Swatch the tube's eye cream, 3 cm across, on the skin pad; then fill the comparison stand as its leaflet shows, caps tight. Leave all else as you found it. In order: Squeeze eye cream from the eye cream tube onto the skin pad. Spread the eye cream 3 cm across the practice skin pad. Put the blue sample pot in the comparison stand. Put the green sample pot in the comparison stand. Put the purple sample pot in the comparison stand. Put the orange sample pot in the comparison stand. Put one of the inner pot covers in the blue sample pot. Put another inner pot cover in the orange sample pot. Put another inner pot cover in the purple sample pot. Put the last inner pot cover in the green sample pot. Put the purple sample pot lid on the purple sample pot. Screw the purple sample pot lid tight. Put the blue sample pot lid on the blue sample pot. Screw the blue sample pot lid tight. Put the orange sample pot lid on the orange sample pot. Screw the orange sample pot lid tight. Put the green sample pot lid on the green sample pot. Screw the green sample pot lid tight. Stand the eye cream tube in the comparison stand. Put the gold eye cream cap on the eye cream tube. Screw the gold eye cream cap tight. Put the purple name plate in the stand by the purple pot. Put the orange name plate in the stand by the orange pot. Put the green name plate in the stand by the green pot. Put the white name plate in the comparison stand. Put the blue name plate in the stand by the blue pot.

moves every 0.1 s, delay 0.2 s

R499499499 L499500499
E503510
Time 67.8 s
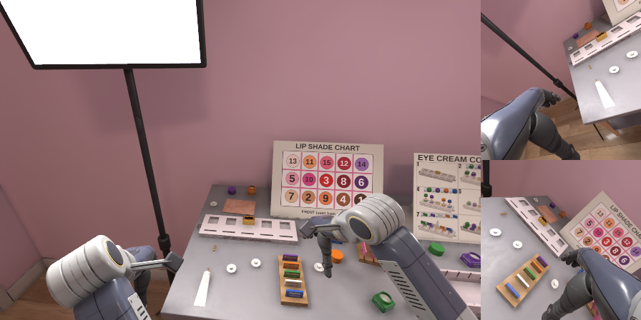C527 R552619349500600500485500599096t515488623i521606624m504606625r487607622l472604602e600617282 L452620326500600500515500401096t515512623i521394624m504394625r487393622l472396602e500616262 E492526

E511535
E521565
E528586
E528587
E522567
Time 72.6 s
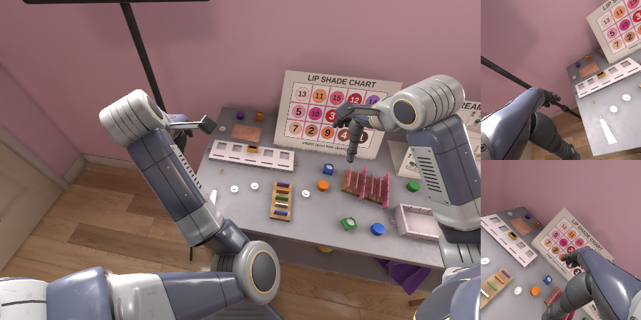C553 R570608344500600500500500600096t515488623i521606624m504606625r487607622l472604602e611606272 L468609337500600500500500400096t515512623i521394624m504394625r487393622l472396602e509605269 E500553

B546459468
B544461470
B540465473
B534470477
B527477482
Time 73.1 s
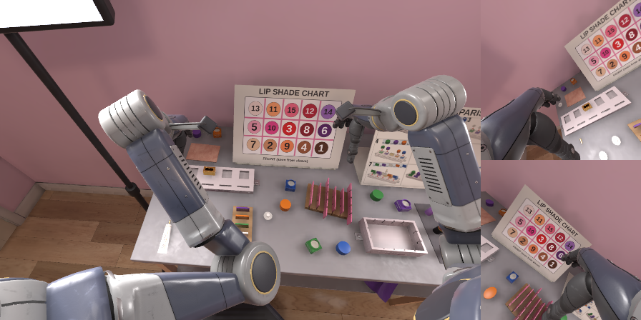C553 R570608344500600500500500600096t515488623i521606624m504606625r487607622l472604602e609606271 L468609336500600500500500400096t515512623i521394624m504394625r487393622l472396602e507605267 E500553

B519484487
B510491493
hold
hold
hold
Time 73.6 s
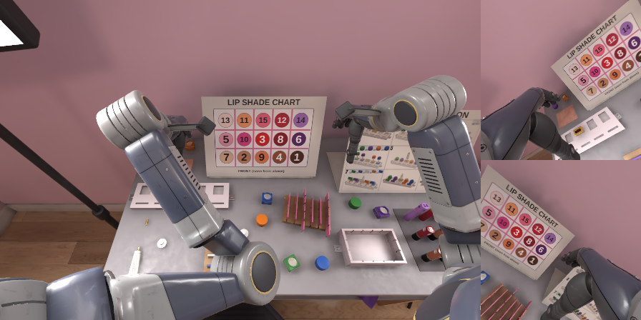C553 R569608343500600500500500600096t515488623i521606624m504606625r487607622l472604602e606606270 L467609336500600500500500400096t515512623i521394624m504394625r487393622l472396602e504605265 E500553

hold
hold
hold
hold
hold
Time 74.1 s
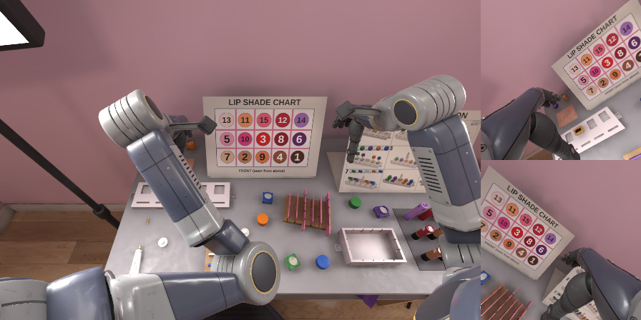C553 R570608344500600500500500600096t515488623i521606624m504606625r487607622l472604602e607606270 L468609337500600500500500400096t515512623i521394624m504394625r487393622l472396602e505605266 E500553

hold
hold
Lm500501500
Li498500500m500515500r500508501l500501501
Li496500500m500547485r500538496l502520507
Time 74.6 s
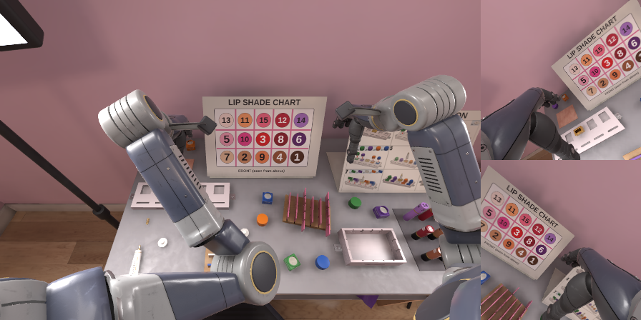C553 R570608344500600500500500600096t515488623i521606624m504606625r487607622l472604602e607606271 L468609336500600500500500400096t515512623i521394624m504394625r487393622l472396602e506605266 E500553

Li495500500m501555465r502563471l505552499
Lm502543453r502555450l507563471
Li498500500m502519463r502528451l505543452
Lr501505472l502514460
Ll501500484
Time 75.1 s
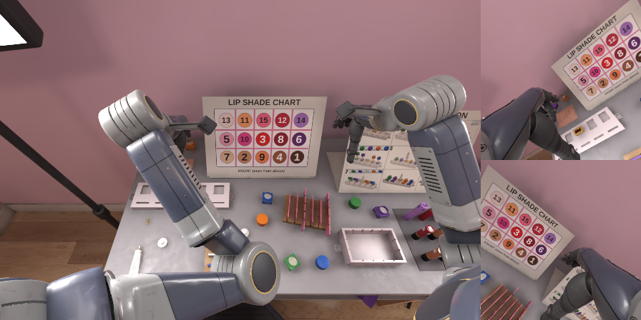C553 R570608344500600500500500600096t515488623i521606624m504606625r487607622l472604602e607606271 L468609336500600500500500400072t515512623i516396624m505454585r489459584l478457590e505605266 E500553

Lr500499497l501500498
L497502497t500492501i500508501r500500498l500500497
L494508493t500488501i500511501
L489515488t500487501i500512501
L485522483t500489498i499513492
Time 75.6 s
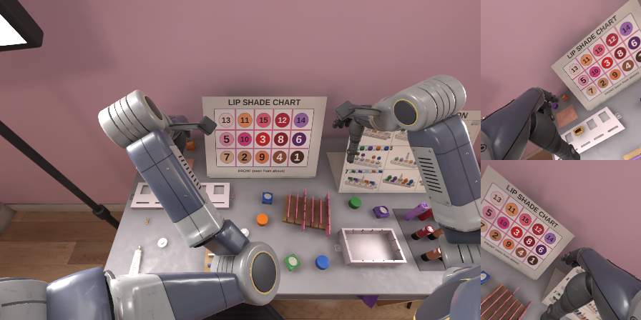C553 R570608344500600500500500600096t515488623i521606624m504606625r487607622l472604602e607606271 L467610336500600500500500400065t515508624i516400625m506457574r490460566l479461561e505606265 E500553

L481529479t500489491i500514486l501500500
L477534476t501487483i501513483e484524473
L475537474t500490485i501510489e482523468
L475538472t501489490i501508496e481521464
L476536473500502500500t500496496i501503499e483516466
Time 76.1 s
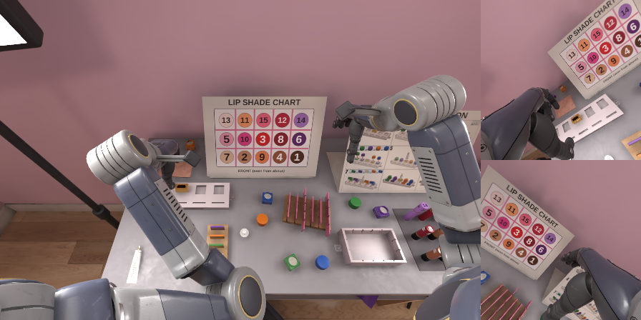C553 R570608344500600500500500600096t515488623i521606624m504606625r487607622l472604602e607606271 L458625326500600500500500400033t517487613i516422610m506457574r490460566l479461560e497618251 E500553

L477533475500504500500t500497499i500503500e489509474
L479530478499508500500e491506485
L483525482499514500500t500495499i501506498m500500498r500500499l500500499e487508494
L487519486500517500500t500499500i500501500m500499500r501500500l500499500
L489516488500518500500t501495499i501505499m500500498r500500499l500499499
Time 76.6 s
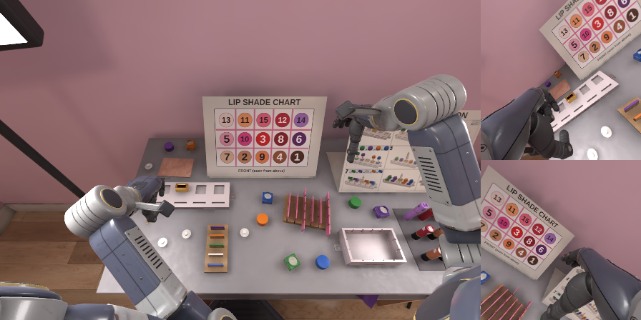C553 R570608344500600500500500600096t515488623i521606624m504606625r487607622l472604602e607606271 L446644313500600500490500400023t516481607i517428608m506457574r490460566l479461560e490624239 E500553

L490515489499518500500t501500500i499497501m500500501r500500501l500500501
L490514489499518499500
L490513489500518499500
L491512490500518500500i500499500
L492512490500517500500
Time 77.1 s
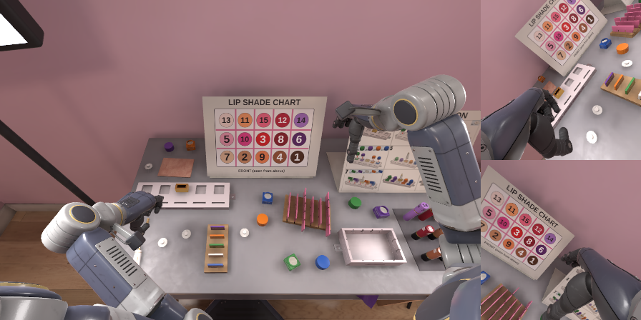C553 R570608344500600500500500600096t515488623i521606624m504606625r487607622l472604602e607606271 L441652307500600500457500410020t517478606i517429607m506457574r490460566l478461560e479630240 E500553

L492512491500517500500
L492512491500518499500
L492512491500518499500
L492511491500518500500
L492511491500518500500
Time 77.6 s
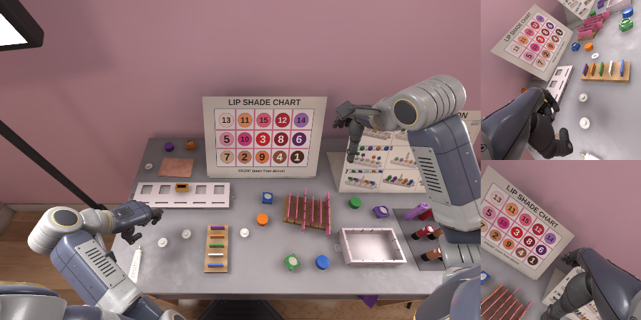C553 R570608344500600500500500600096t515488623i521606624m504606625r487607622l472604602e607606271 L437659302500600500429500430020t517478606i517428607m506457574r490460566l478461560e466633239 E500553

L492512490500518500500
L491513490500518500500
L491513490500518500500
L491513490500517500500
L491513490500517500500
